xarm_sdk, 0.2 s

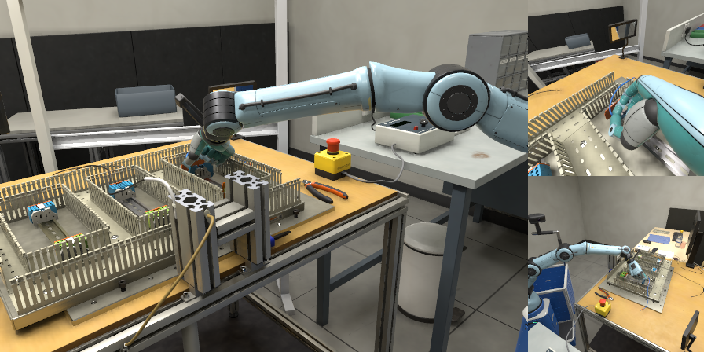R 457 922 73, 16 62 -77, 97 -26 -1, 0, tips 21 48 129, 23 61 130, 8 54 75, -12 51 67, -26 50 61. Camera -552 633 436, 93 9 -36, 9 -100 -3
arm.set_servo_cartesian([457.4, 922.3, 72.9, -179.6, -39.8, 74.8])
arm.set_gripper_position(0)
arm.move_thumb(20.9, 48.3, 128.5)
arm.move_index(22.9, 61.5, 129.8)
arm.move_middle(7.8, 53.7, 75.1)
arm.move_ring(-11.9, 51.1, 66.9)
arm.move_little(-25.9, 49.7, 60.8)

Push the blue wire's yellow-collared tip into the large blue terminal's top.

arm.set_servo_cartesian([457.4, 922.5, 75.7, -179.6, -39.9, 74.7])
arm.move_thumb(22.9, 62.2, 120.5)
arm.move_index(25.8, 48.5, 121.8)
arm.move_middle(7.8, 53.7, 74.1)
arm.move_ring(-11.9, 52.1, 65.9)
arm.move_little(-25.9, 49.7, 59.8)
